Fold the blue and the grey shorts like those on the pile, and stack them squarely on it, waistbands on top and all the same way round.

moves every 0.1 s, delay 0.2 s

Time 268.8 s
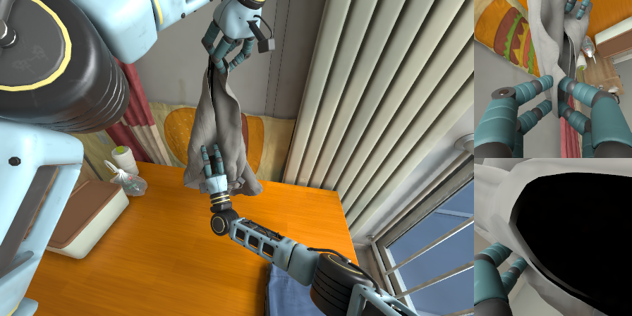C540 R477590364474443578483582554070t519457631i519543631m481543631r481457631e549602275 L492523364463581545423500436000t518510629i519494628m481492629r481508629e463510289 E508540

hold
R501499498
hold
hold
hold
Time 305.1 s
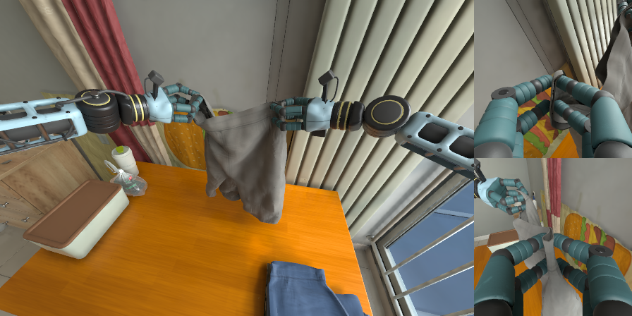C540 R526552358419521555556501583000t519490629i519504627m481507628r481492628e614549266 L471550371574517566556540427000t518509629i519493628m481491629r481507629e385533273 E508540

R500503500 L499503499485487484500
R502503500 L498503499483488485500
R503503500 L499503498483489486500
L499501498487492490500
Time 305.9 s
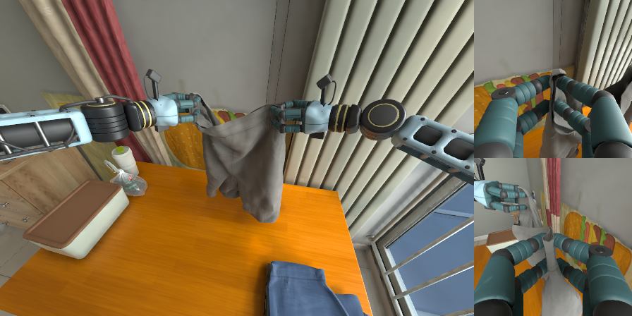C540 R526554359419521555556501583000t519490629i519504627m481507628r481492628e614551266 L470552371561519577579499438000t518509629i519493628m481491629r481507629e385532272 E508540

hold
hold
hold
hold
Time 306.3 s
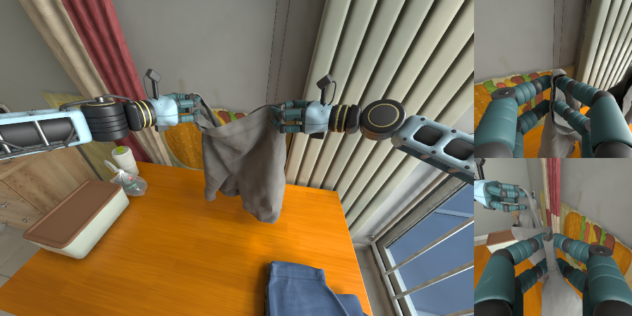C540 R526554359419521555556501583000t519490629i519504627m481507628r481492628e614551266 L470552371560519577579499439000t518509629i519493628m481491629r481507629e385531272 E508540

hold
hold
hold
hold
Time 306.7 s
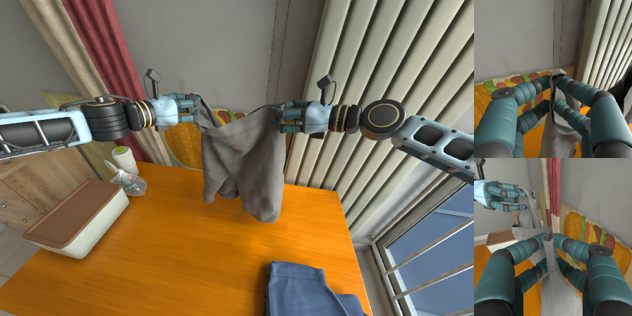C540 R526554359419521555556501583000t519490629i519504627m481507628r481492628e614551266 L470552371560519577579499439000t518509629i519493628m481491629r481507629e385531272 E508540

hold
hold
hold
hold
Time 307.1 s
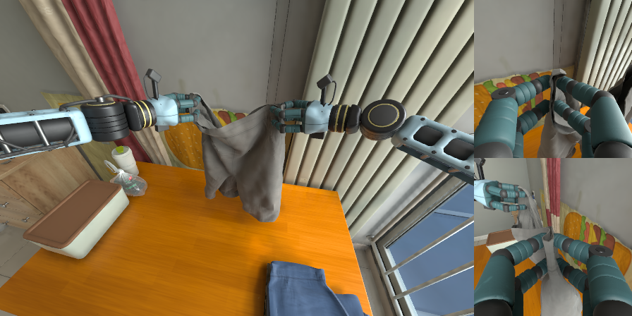C540 R526554359419521555556501583000t519490629i519504627m481507628r481492628e614551266 L470552371560519577579499439000t518509629i519493628m481491629r481507629e385531272 E508540

hold
hold
hold
hold
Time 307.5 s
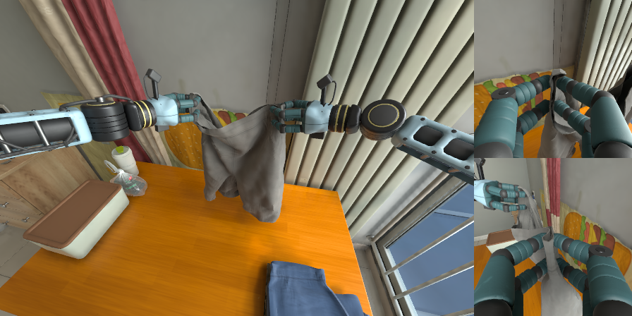C540 R526554359419521555556501583000t519490629i519504627m481507628r481492628e614551266 L470552371560519577579499439000t518509629i519493628m481491629r481507629e385531272 E508540

hold
hold
hold
hold
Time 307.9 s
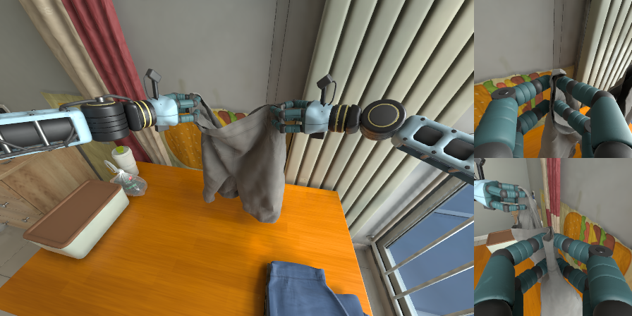C540 R526554359419521555556501583000t519490629i519504627m481507628r481492628e614551266 L470552371560519577579499439000t518509629i519493628m481491629r481507629e385531272 E508540

hold
hold
hold
hold
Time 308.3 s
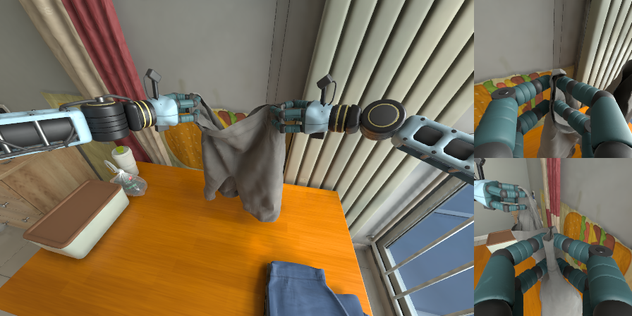C540 R526554359419521555556501583000t519490629i519504627m481507628r481492628e614551266 L470552371560519577579499439000t518509629i519493628m481491629r481507629e385531272 E508540

hold
hold
hold
hold
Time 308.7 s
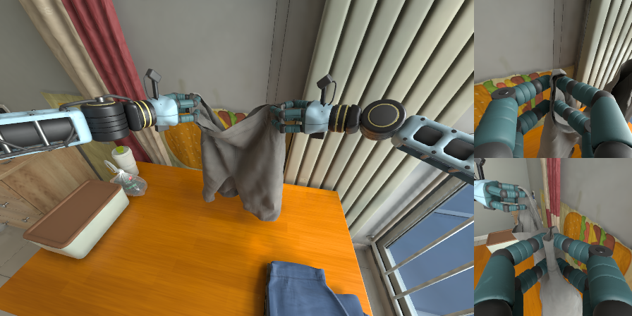C540 R526554359419521555556501583000t519490629i519504627m481507628r481492628e614551266 L470552371560519577579499439000t518509629i519493628m481491629r481507629e385531272 E508540

hold
hold
hold
hold
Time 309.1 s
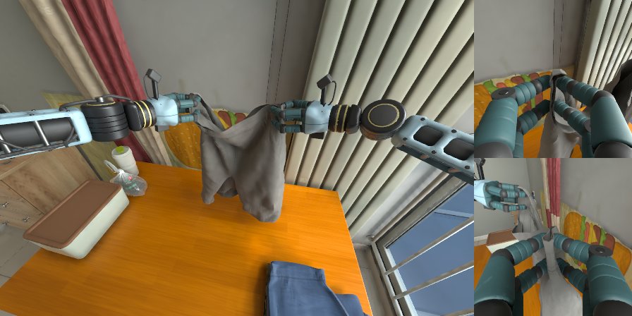C540 R526554359419521555556501583000t519490629i519504627m481507628r481492628e614551266 L470552371560519577579499439000t518509629i519493628m481491629r481507629e385531272 E508540

hold
hold
hold
hold
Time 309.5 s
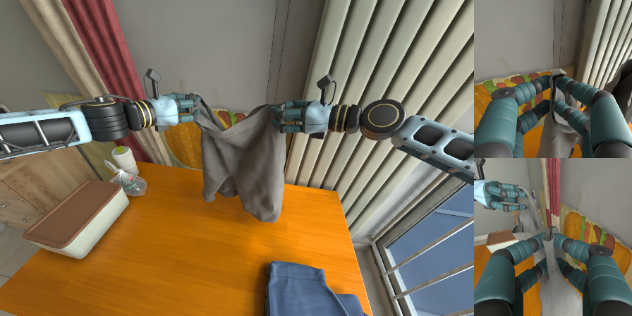C540 R526554359419521555556501583000t519490629i519504627m481507628r481492628e614551266 L470552371560519577579499439000t518509629i519493628m481491629r481507629e385531272 E508540

hold
hold
hold
hold
